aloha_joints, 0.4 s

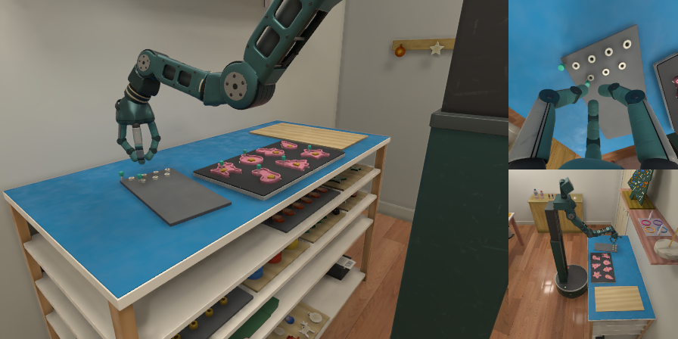R joints -9 31 74 13 -67 160, 604 108 865, -1 0 -100, -88 -48 1, 20, tips 0 -18 152, 16 9 152, -16 9 152. Torso joints 702. Base. Camera -139 509 1115, 61 -71 -34, -76 -65 -1
[-0.159, 0.544, 1.287, 0.232, -1.178, 2.786, 0.13, 0.000, -0.018, 0.152, 0.016, 0.009, 0.152, -0.016, 0.009, 0.152, 0.702, 0.000, 0.000, 0.000]

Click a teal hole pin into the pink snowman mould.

[-0.182, 0.558, 1.164, 0.231, -1.061, 2.782, 0.13, 0.000, -0.018, 0.152, 0.015, 0.009, 0.152, -0.015, 0.009, 0.153, 0.702, 0.000, 0.000, 0.000]
